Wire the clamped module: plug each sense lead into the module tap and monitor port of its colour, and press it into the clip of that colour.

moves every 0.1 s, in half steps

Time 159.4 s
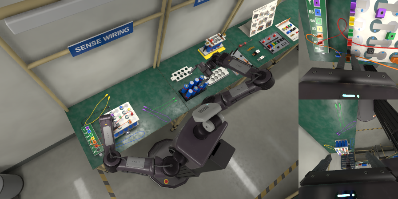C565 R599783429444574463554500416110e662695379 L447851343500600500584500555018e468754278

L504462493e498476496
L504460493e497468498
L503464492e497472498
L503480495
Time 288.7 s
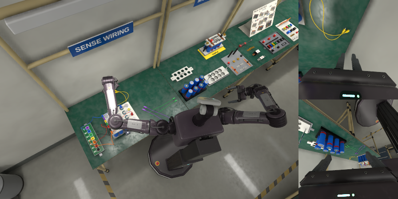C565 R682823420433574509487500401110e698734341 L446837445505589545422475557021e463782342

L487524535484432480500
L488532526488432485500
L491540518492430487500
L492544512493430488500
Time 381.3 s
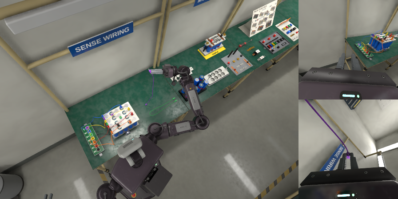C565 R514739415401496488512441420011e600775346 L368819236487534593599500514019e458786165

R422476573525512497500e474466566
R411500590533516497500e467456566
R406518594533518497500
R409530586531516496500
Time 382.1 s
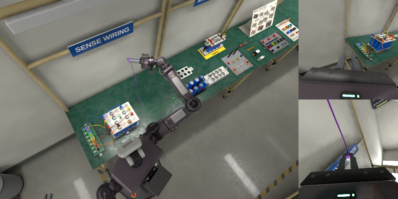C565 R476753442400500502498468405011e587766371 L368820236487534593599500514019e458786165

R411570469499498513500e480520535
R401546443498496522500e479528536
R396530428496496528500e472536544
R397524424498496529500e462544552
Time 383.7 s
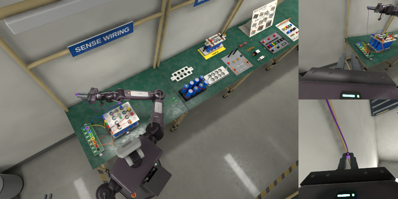C565 R391788389400500500500483402011e535805402 L367820236487534593599500514019e459786165

R503530488566488505500
R505532489571486505500
R504532486569486507500
R504532486569488507500
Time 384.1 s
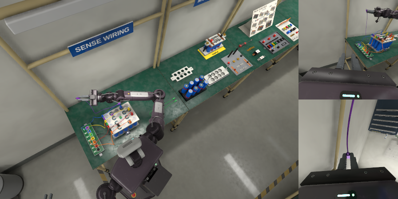C565 R391795386401498489510533406011e536805402 L368820236487534593599500514019e459786165

R506532487571488508500
R506530487571488508500e501488503
R506532487570488510500
R506532487570486510500
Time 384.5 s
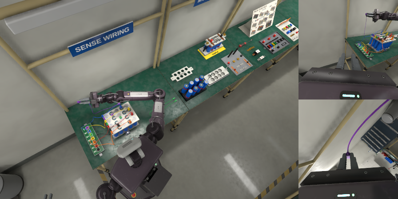C565 R392803383402500480513577438011e536803402 L368820236487534593599500514019e459786165

R504534486570484510500
R504532486570484510500
R504534486568482508500
R506534487567480510500
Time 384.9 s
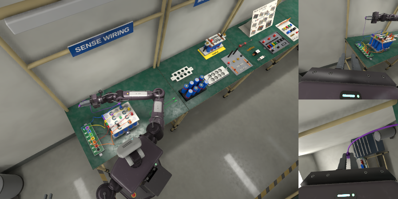C565 R392810380405507469512598487011e535801403 L367820236487534593599500514019e459786165

R506534487568478513500
R506534487566476512500
R507534485566472512500
R507534485565470514500e475476505
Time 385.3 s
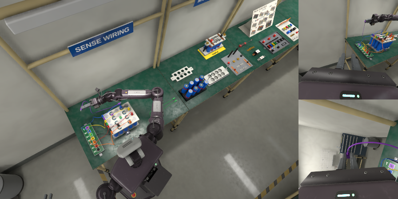C565 R393817378410516460502595532011e532799404 L367820236487534593599500514019e459786165

R505526489547478509500
R505510496521490504500
hold
hold
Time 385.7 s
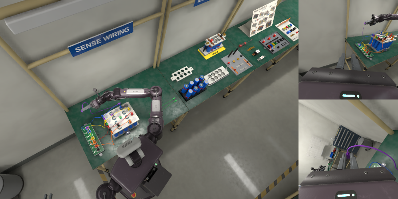C565 R393822376415523453491582556011e530796404 L367820236487534593599500514019e459786165

hold
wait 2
R503496499
hold
hold
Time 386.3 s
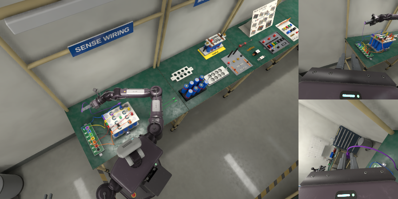C565 R393822376415523453492582556011e530796404 L367820236487534593599500514019e459786165

R503502499503498502500
R506514494524484506500
R508528488547470512500
R507534485556462517500
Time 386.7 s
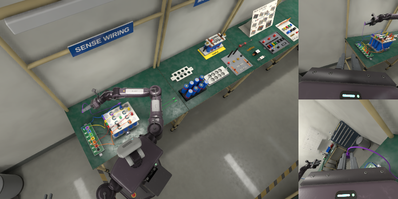C565 R394825374419528448481570569011e528794404 L368820236487534593599500514019e459786165

R507536485556458517500
R510536485553454518500
R511534486550450518500
R511534486545446519500
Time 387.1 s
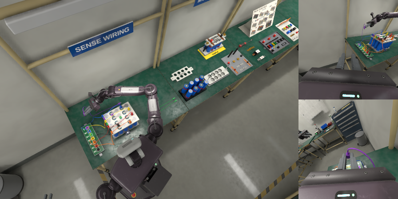C565 R395833371434541437447535577011e519789404 L367820236487534593599500514019e459786165

R511534486540444519500
R510540488536446518500
R509550489530452517500
R510582492523464512500
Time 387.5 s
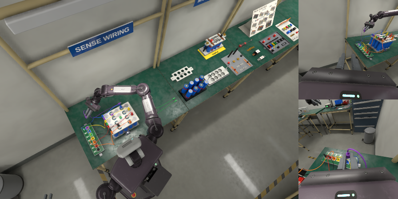C565 R397842368456552427417507555011e505782401 L367820236487534593599500514019e459786165

R508612495516476508500
R506622499507488504500
R503608499503496502500
R503582499502500501500
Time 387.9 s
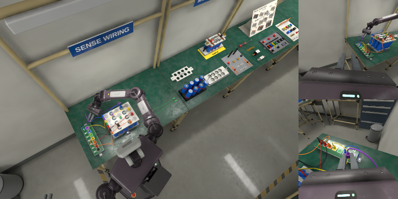C565 R398867368463556426411500545011e495791397 L367820236487534593599500514019e459786165

R503556499
R503528499
hold
hold
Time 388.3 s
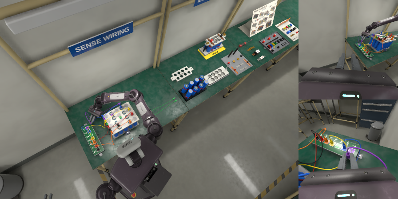C565 R398875368462556426411500545011e493795396 L368820236487534593599500514019e459786165

hold
R489500488
R473502475501500498500
R469506470503500499500
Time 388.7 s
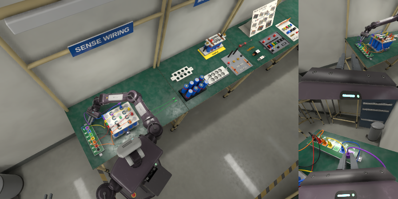C565 R394875364463556426411500545011e490796394 L368820236487534593599500514019e459786165

R472508473503500499500
R484512480
R495516490
R500516496
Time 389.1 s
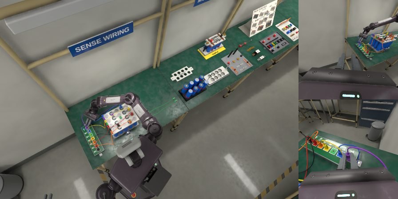C565 R390879360463557427411500545011e486798391 L367820236487534593599500514019e459786165

R500512496
R500516496
R503522499
R504530500
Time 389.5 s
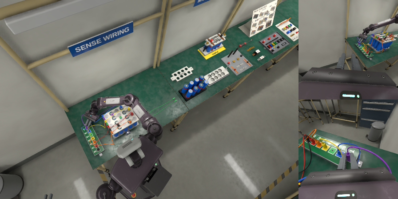C565 R390882360463556426411500545011e485801390 L368820236487534593599500514019e459786165

R505530503
R505526503504502498500
hold
hold
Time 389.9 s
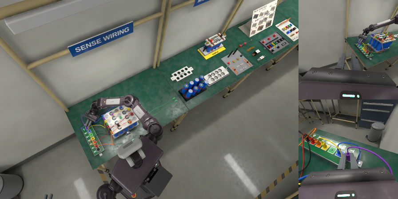C565 R390882360462555426411499545011e484802389 L368820235487534593599500514019e458786165

R503510502
R503496502
R503492502
hold
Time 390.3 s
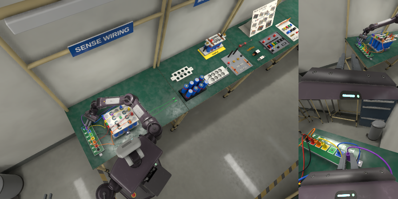C565 R390882360463558427411501545011e485801390 L367820236487534593599500514019e458786165

hold
hold
R503496502 L504474505500498496503
R503498502499500502510 L503456514498496489500
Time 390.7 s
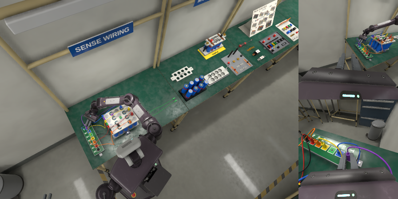C565 R390882359463558427411500546011e485800390 L367816236487535593599498515019e459786165

R503498502499500502507 L503476528493492474500
R506494506 L501510546492488457500
R513476520 L500530559493484445500
R522454533500502500500 L498536565490482439500e436512506
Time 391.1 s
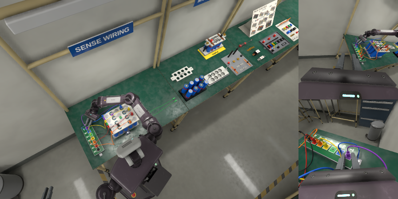C565 R391879363462557427411500546018e486799391 L367819247492544589590466525022e453786165

R534424543500506500500 L502538568487482435500e426512512
R541398548502512501500 L503538569487480435500
R543382540502516501500 L502538568486478436500
R542378527502520501500 L502538568485476438500
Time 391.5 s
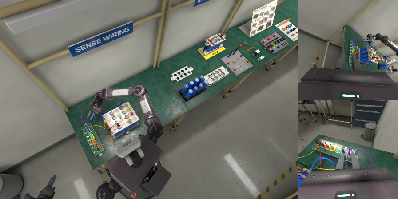C565 R399856372455558432416499555018e502786400 L367828262503554584559431542022e437788168

R540376519503522499500 L500538567482474439500
R542376520503524499500 L500538567480472439500
R553384525501524503500 L500538567479470441500
R568396532500526504500 L502536568478470443500
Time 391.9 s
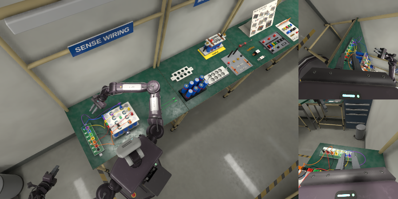C565 R409831377442559443428497570018e524776404 L366837277513563577513422562022e421787175

R588422540498526506500e622492491 L503536569476470442500
R606448547496524507500 L503536569476470442500
R616474549493522507500 L500536567474468445500
R619490551495522508500 L500536567472466448500
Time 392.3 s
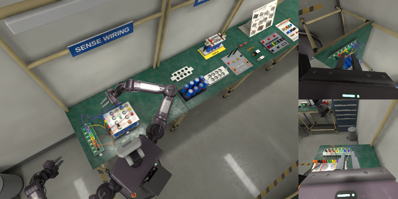C565 R432821387429553454443496582018e554779400 L366845292525569568466440573022e405787189

R621498552495520508500 L500536567469466449500e435500582
R624498552495520508500 L501536565469466449500e439500587
R622498550493520507500 L500532559470468454500e452502586
R621498552493520507500 L501530550474472459500
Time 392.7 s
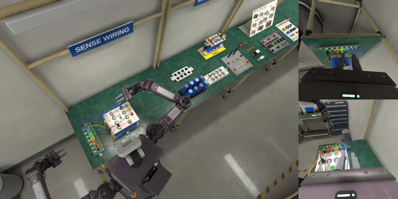C565 R459820398419547464458496591018e579793384 L366853306536572559433476570022e392787206

R623498553495520508500 L499522542478476467500
R621498552495520508500e552536419 L502518534481482474500
R622498550495520508500e541530426 L501512524487486480500
R621496552495520508500e533514434 L501508517492490487500
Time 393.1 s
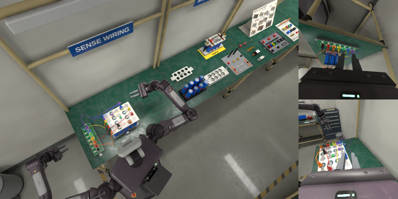C565 R485819410411539476473498596018e592802365 L365857313542572555422498562022e387789219

R613498549495520508500e526506445 L500504507496496495500
R600498544496518507500e519498460
R576498533497512505500e511492476
R552498522498508503500e507492490
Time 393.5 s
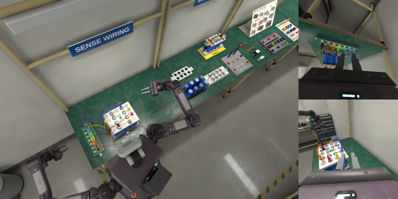C565 R503819417407535485484499599018e596803355 L366857314543572555421500561022e387789221

R527498513499504502500
hold
hold
hold
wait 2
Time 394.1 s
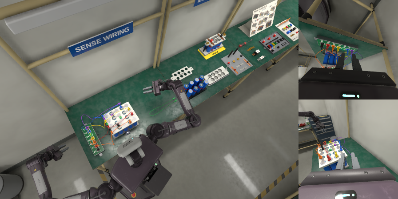C565 R506819419407534487486500599018e597802354 L365857314543572555421500562022e387789221

hold
R500498496
hold
R499498497
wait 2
R501494498 L501494498
R502482497e499484502 L501482498e500486504
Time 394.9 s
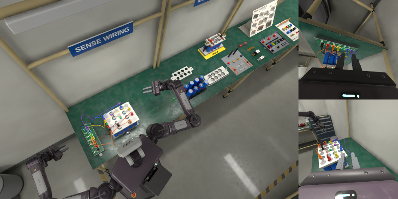C565 R506819419407534487486500599018e597802354 L365857314543572555421500562022e387789221

R502466497e499466502 L501466498e500468504
R502452497e499456502 L502454497e500456504
R499446497e500454504 L502448497e498454503
R499448497e500456504 L501448498e498456503
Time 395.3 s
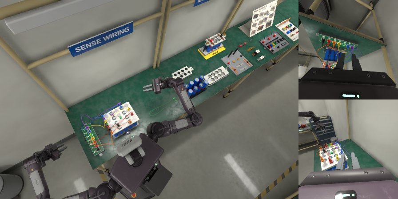C565 R506809419407534487486500599018e597793354 L365847314542572555421500562022e387780221

R501456498e499460502 L501458498e500460504
R501462498e499464502 L501464498e500464504
R501466498e499466502 L502466497e500466504
R501476498e499466502 L502476497e498468506
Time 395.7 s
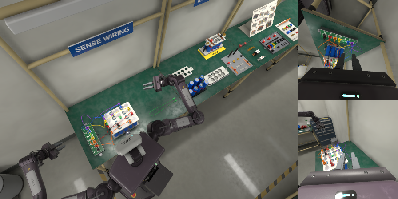C565 R506801419407534487486500599018e597785354 L365839314543572555421500562022e387772221

Re498480503
hold
R500498496
hold
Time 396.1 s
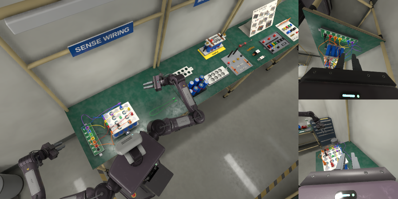C565 R506800419407534487486500599018e597783354 L366838314543572555421500562022e387770221

hold
L499496497 B500499499
R501498498 B500493496
B500484492
